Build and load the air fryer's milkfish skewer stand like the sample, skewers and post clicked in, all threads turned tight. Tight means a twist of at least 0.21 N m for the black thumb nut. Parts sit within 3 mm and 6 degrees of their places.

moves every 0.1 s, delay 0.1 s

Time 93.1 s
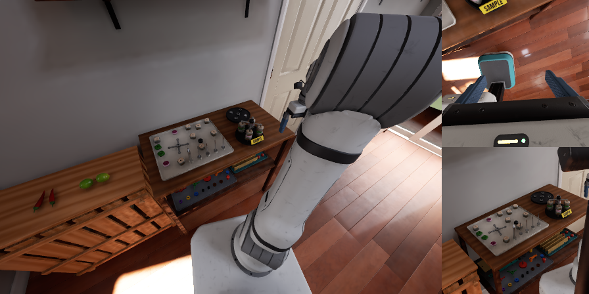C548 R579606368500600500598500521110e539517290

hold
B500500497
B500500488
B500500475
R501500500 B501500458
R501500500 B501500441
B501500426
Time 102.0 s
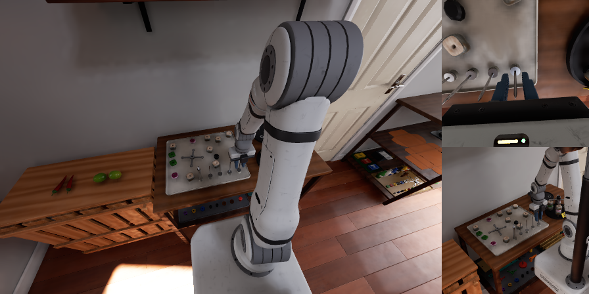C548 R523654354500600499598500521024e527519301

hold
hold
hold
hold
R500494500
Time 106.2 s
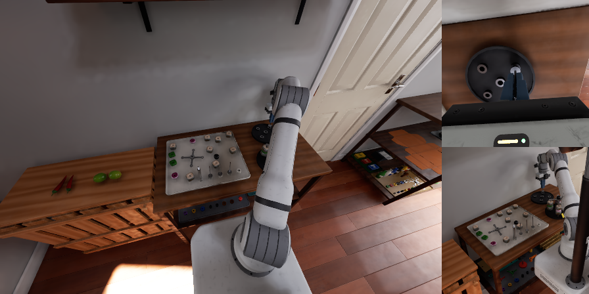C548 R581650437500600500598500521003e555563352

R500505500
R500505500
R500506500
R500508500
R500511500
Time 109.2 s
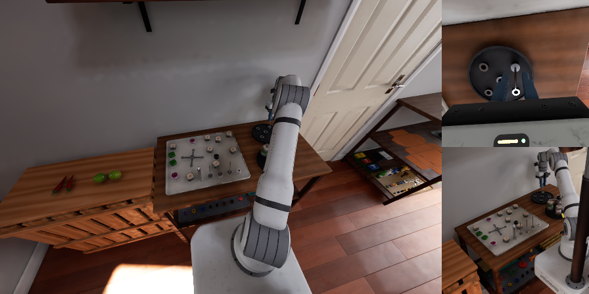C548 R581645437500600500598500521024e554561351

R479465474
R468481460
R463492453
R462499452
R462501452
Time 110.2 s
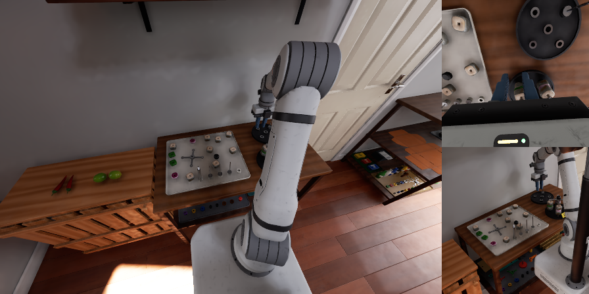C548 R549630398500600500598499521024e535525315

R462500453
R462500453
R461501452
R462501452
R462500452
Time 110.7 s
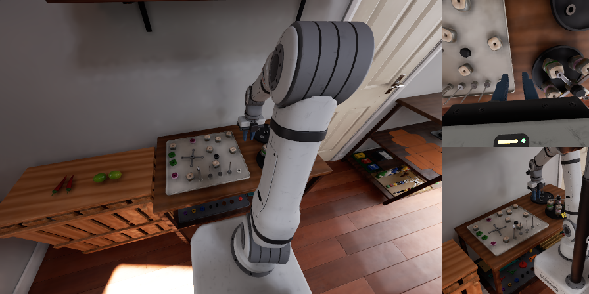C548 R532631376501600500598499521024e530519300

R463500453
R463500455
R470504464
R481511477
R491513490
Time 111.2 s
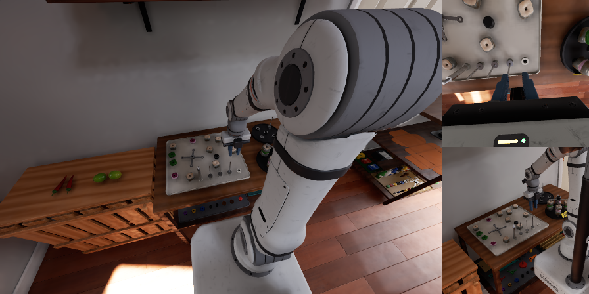C548 R514631354501600500598499521024e527515282

R497508497
hold
hold
hold
hold
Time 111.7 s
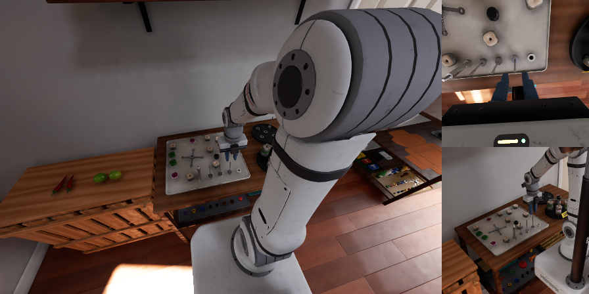C548 R511635351500600500598500521024e526515282

hold
R499509501
R499519501
R499529501
R500531501
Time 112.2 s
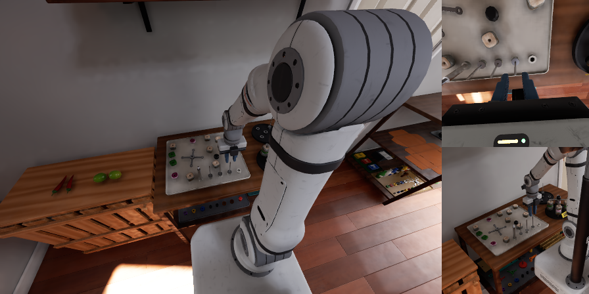C548 R511639351500600500598500521024e526515285

R500531500
R500528500
R500521500
R500514500
R500507500
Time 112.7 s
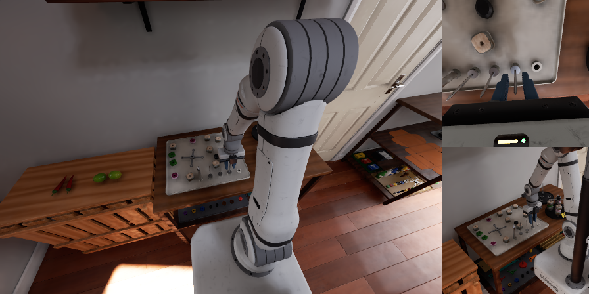C548 R511653351500600500598500521024e523518298

hold
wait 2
R500500500500499500476
hold
R500500500500500500500
hold
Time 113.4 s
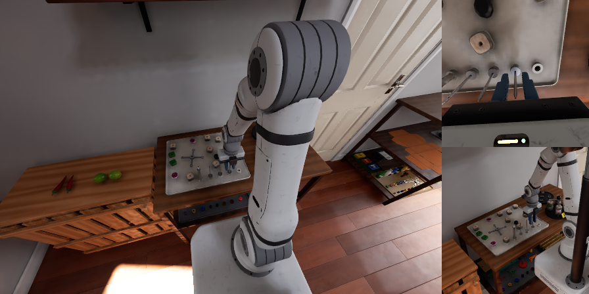C548 R511654352500600500598500521024e522519300

hold
hold
hold
hold
hold
hold
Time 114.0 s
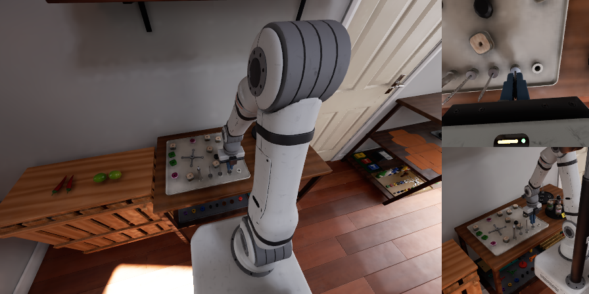C548 R511654352500600500598500521004e522519300

R500493500
R500482500
R504469503
R512460510
R522460520
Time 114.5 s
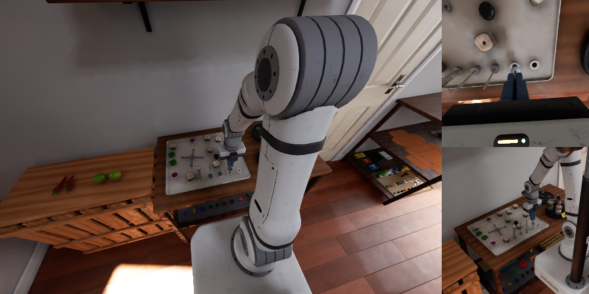C548 R512646352500600500598500521003e524517294

R532467529
R538474535
R540476537
R540477537
R539477537
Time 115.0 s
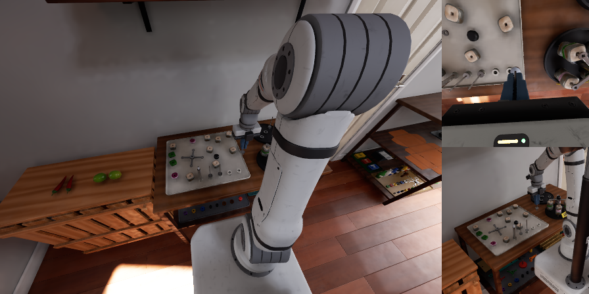C548 R529630368500600499598501521003e528516292

R540478537
R540479537
R541483537
R542489539
R543497539
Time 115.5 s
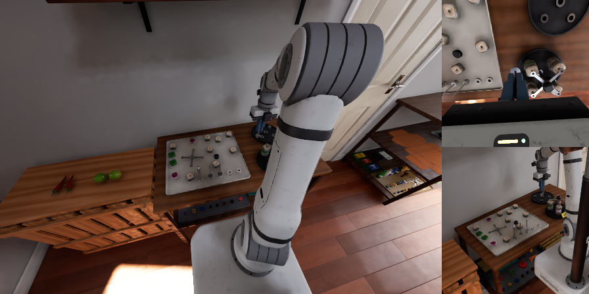C548 R549620386500600499598500521003e534520303

R542507539
R540517537
R538526535
R537531534
R536533533
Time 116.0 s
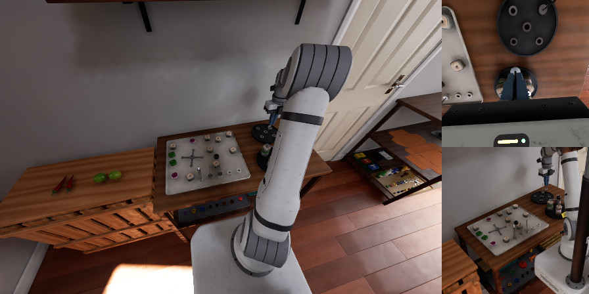C548 R570627404500600499598500521003e544529321

R532534531
R528533527
R521530519
R512526511
R504518504
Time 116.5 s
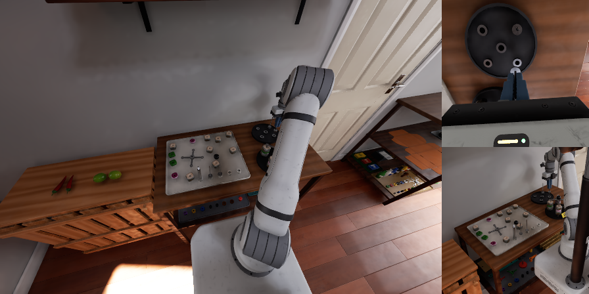C548 R584643417500600499598500521003e554544337

R500509501
hold
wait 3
R499502500
R499504500
R499506500
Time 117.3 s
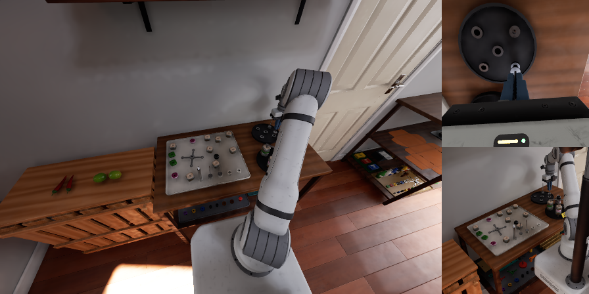C548 R584647418500600500598500521003e555547340

R500505500
R500505500
R500505500
R500505500
R500506500
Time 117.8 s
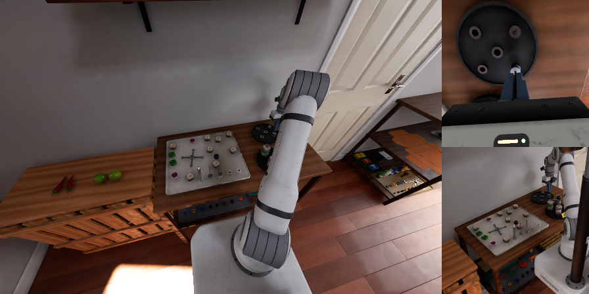C548 R584650418500600500598500521003e555548341

R500506500
R500505500
R500505500
R500506500
R500509500
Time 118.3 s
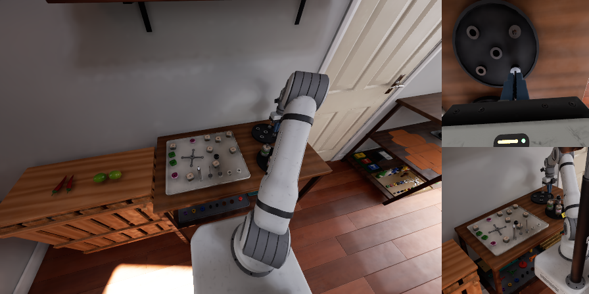C548 R584652418500600500598500521003e555549342

R500511500
R500513500500500501500
R500515500
R500501501500500500500
hold
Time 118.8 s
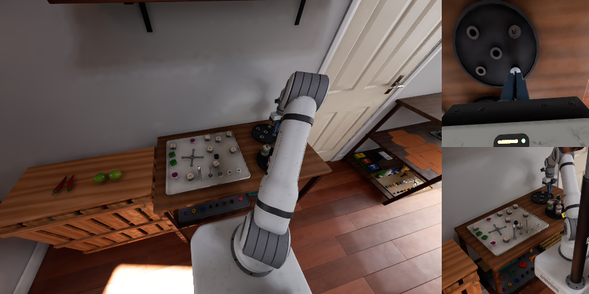C548 R584652419500600501598500521004e556549342

hold
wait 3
R499499500
R499498500
hold
hold
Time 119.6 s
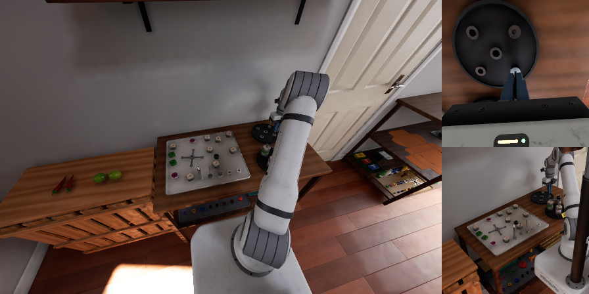C548 R584652418500600500598500521003e555549341

hold
R500499500
hold
hold
hold
R500500500500500500521
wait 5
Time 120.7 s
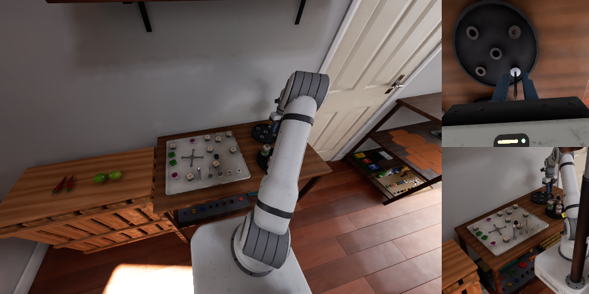C548 R584652418500600500598500521024e555549341

R500494499
R499482500
R499467500
R498453499
R493451493
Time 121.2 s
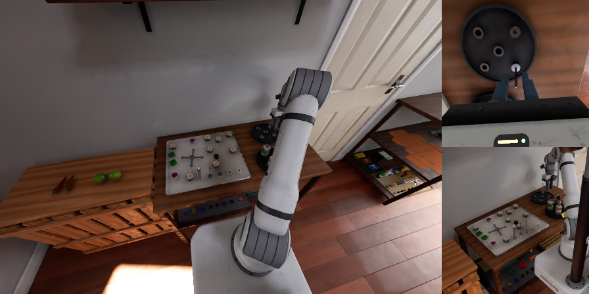C548 R584644418500600501598500521024e555546339

R478461482
R464477471
R456490463
R454497461
R454500461
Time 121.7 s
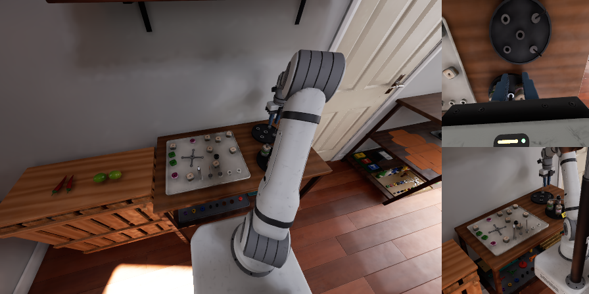C548 R570630406500600501598499521024e546533326

R453501461
R453501461
R453500461
R453500461
R453500461
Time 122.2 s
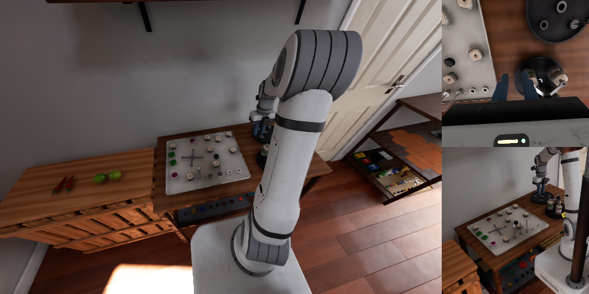C548 R546630387501600501598499521024e535523310

R453501461
R453500462
R454501461
R454500461
R453500461
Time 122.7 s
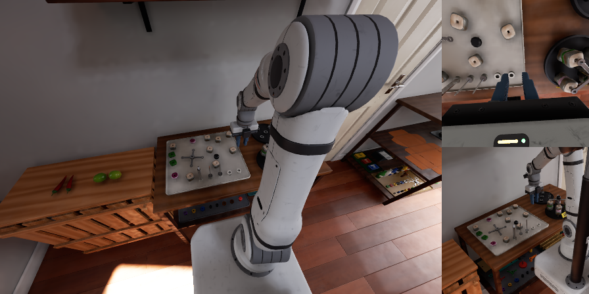C548 R522631367501600501598499521024e528517293

R453500463
R455501464
R461503469
R474509479
R486512490
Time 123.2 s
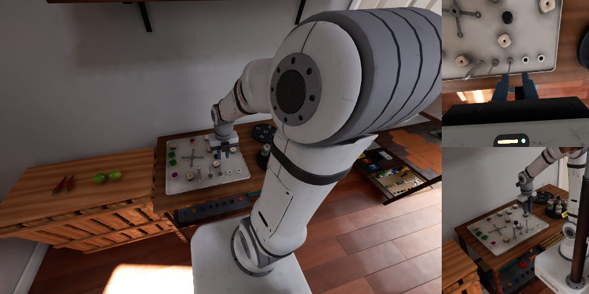C548 R501631350501600501598499521024e525515281

R495509497
hold
R500500500
hold
hold
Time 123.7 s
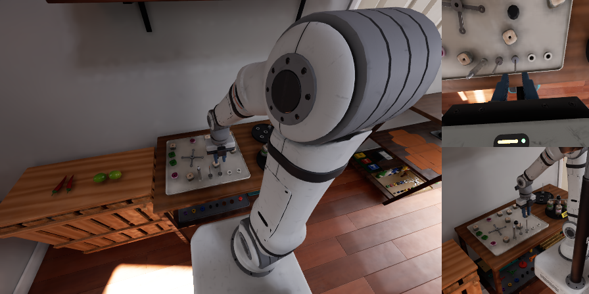C548 R499634348500600500598500521024e524515282

hold
R500509501
R500519501
R500528501499500500500
R500531500
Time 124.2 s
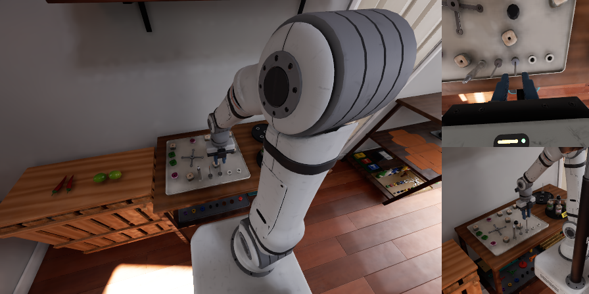C548 R499639349500600500598500521024e523515285

R500531500
R500528500
R500521500
R500514500
R500507500
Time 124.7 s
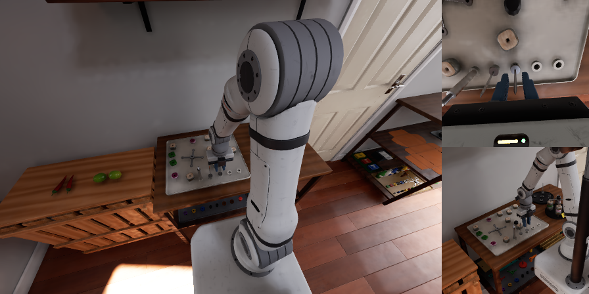C548 R499653349500600500598500521024e519518297

hold
hold
hold
R500500500500500500476
hold
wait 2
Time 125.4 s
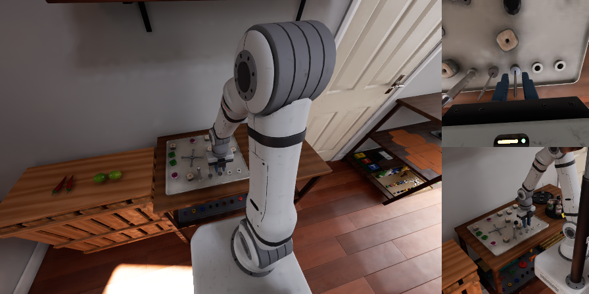C548 R499654349500600500598500521020e518519299

hold
hold
hold
hold
R500493500
R500483500
